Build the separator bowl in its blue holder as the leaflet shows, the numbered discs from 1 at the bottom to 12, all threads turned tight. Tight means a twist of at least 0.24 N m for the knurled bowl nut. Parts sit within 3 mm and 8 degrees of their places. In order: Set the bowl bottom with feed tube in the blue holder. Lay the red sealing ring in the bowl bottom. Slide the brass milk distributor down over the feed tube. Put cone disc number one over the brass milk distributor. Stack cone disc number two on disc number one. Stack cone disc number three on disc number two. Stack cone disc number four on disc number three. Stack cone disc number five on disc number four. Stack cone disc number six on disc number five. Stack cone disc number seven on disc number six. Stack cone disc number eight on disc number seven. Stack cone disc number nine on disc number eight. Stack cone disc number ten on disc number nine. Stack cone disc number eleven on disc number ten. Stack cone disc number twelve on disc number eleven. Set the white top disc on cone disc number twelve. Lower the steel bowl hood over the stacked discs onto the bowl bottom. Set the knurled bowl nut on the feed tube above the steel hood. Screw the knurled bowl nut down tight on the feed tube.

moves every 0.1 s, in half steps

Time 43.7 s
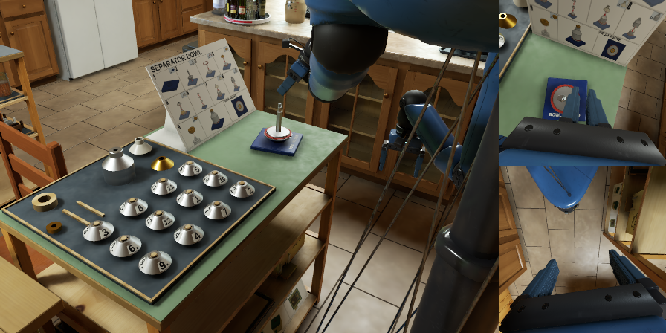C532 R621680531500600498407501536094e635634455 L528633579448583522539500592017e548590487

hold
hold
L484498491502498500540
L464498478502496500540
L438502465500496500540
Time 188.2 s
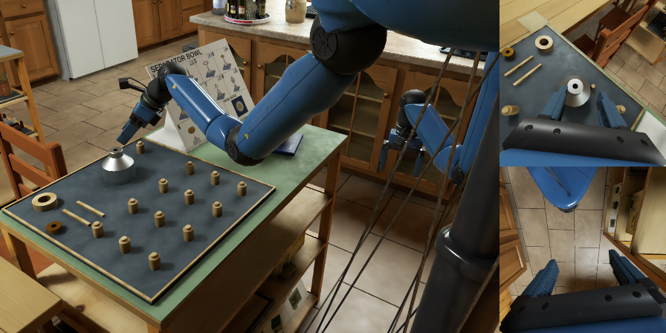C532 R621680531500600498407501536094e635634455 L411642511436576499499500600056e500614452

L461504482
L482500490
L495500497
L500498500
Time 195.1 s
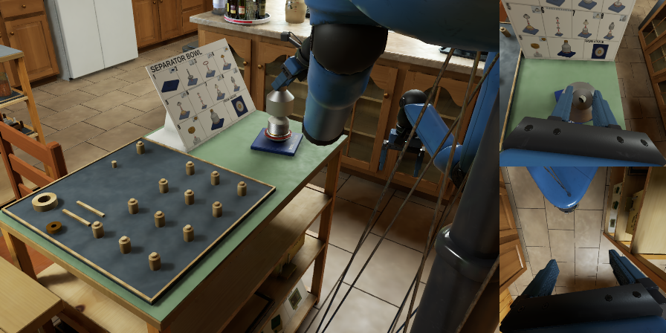C532 R621680531500600498407501536094e635634455 L525626569453577544568500573037e545611470

L500574498
L502558498
L502544498
L500532500
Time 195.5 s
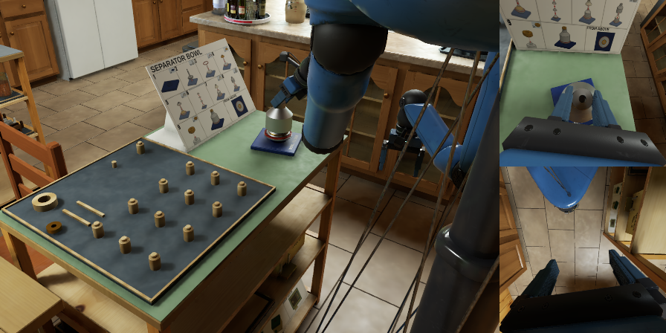C532 R621680531500600498407501536094e635634455 L525640569453577544568500573037e545614466

L500526498
L500514498
hold
hold
L500500500500500500517
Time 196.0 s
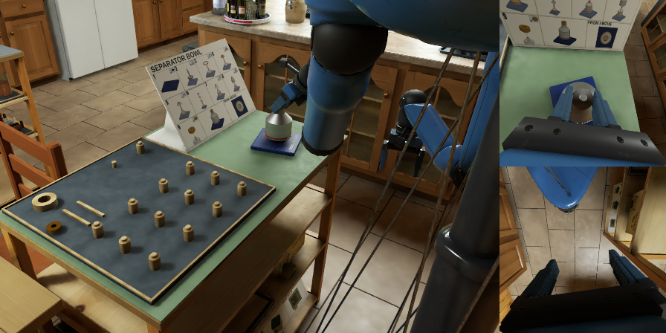C532 R621680531500600498407501536094e635634455 L525644569453577544568500573037e544615465

hold
hold
hold
hold
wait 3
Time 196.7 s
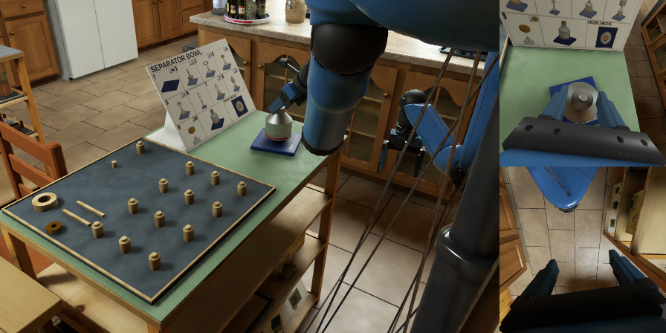C532 R621680531500600498407501536094e635634455 L525644569453577544568500573054e544615465

L510484490
L515470479500500500497
L504460460500496500500
L485460442500490500500
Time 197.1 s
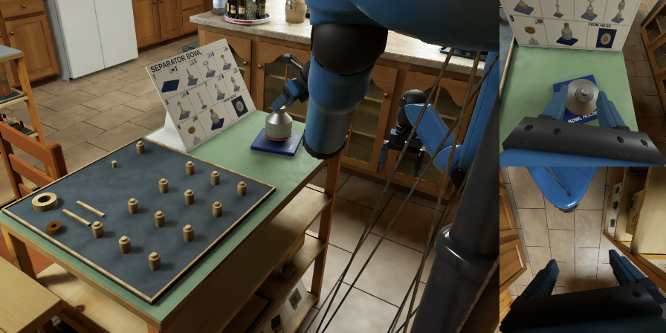C532 R621680531500600498407501536094e635634455 L527638564453577543568500574054e545617463

L452478433500484500500
L422500431500480500500
L408512432498478500500
L408514432498478500500
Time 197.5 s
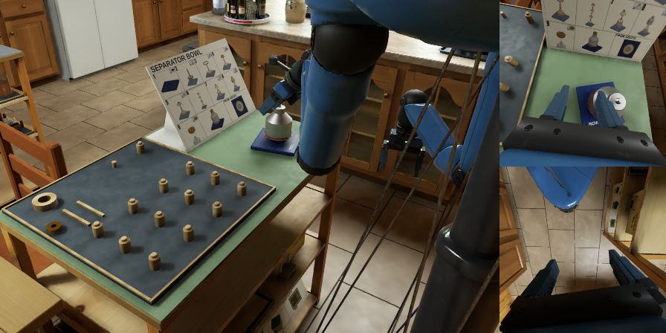C532 R621680531500600498407501536094e635634455 L513637549448577537557500582051e540622454

L410512432500480502500
L412510433500480502500
L412510431500478500500
L412512431500478500500
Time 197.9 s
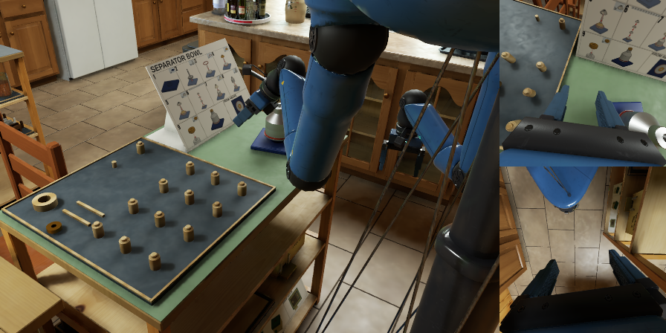C532 R621680531500600498407501536094e635634455 L493639534442577528544500590051e535627445

L412512433500480502500
L412512433500480502500
L412512433500478500500
L412512433500478500500
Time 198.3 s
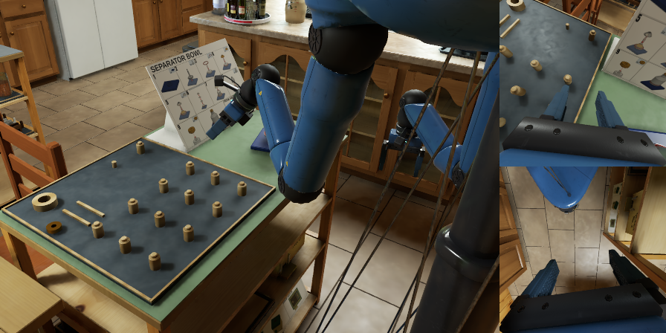C532 R621680531500600498407501536094e635634455 L474642519439577519529500596051e530629438

L412510433500480500500
L414512431500480500500
L414510431500480502500
L412510431500480502500
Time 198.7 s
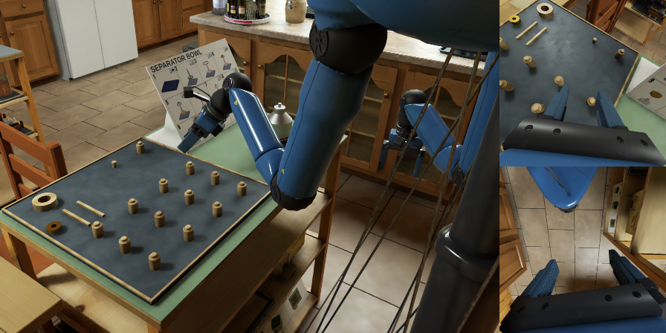C532 R621680531500600498407501536094e635634455 L454645504437577509514500599051e526630433

L412512431498478500500
L414512433498478500500
L414510433500480502500
L414510433500480502500
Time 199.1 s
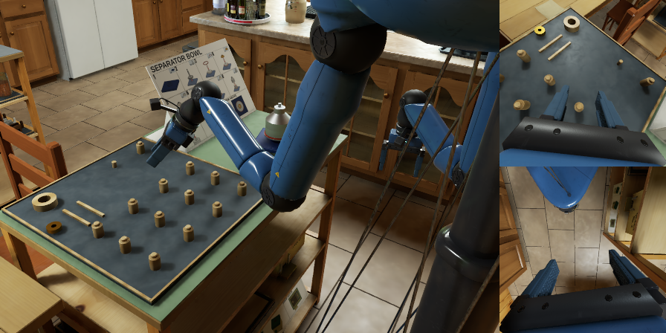C532 R621680531500600498407501536094e635634455 L435647488436577498498500600051e520630431

L414510433500480500500
L416510432500480500500
L414510431500480502500
L414512433500478502500
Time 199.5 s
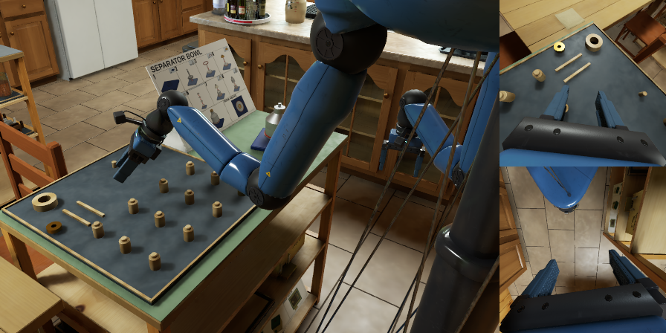C532 R621680531500600498407501536094e635634455 L416650473437577489483500598051e512628431

L414510433500478500500
L416510434500480500500
L416510434500480502500
L416512434500480502500
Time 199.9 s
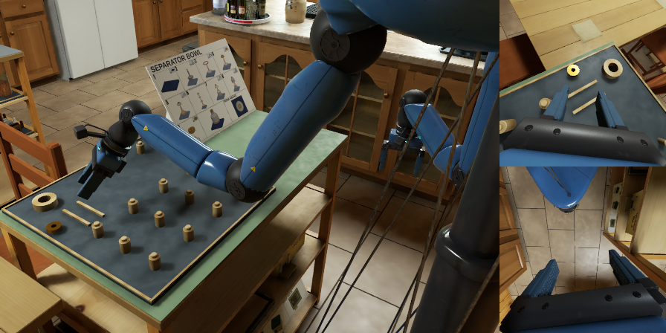C532 R621680531500600498407501536094e635634455 L397653458440577479467500594051e501623431

L419518436500482500500
L430524445500484500500
L454530466500488500500
L479532485
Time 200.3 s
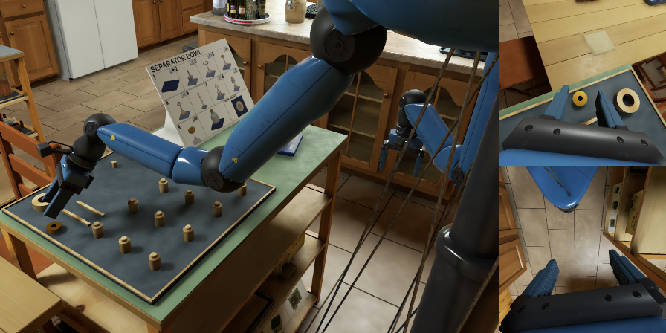C532 R621680531500600498407501536094e635634455 L382658446443577471456501590051e489617431

L495520497
L500506500500500502500
hold
hold
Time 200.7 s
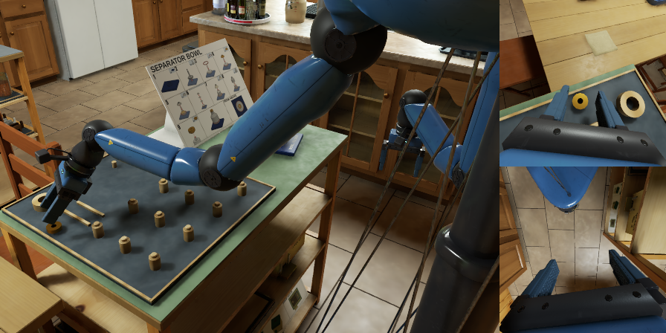C532 R621680531500600498407501536094e635634455 L381661446442576471455500589051e489616431

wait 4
L502500500
hold
L500500500
hold
hold
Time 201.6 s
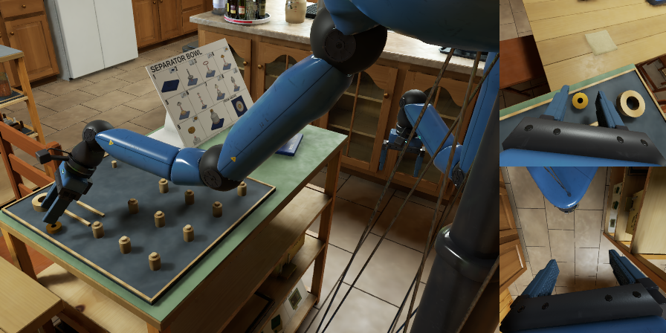C532 R621680531500600498407501536094e635634455 L382661446442576471455500589051e489616431

L500510500
L500520500
L500530500
L500534500502500500500
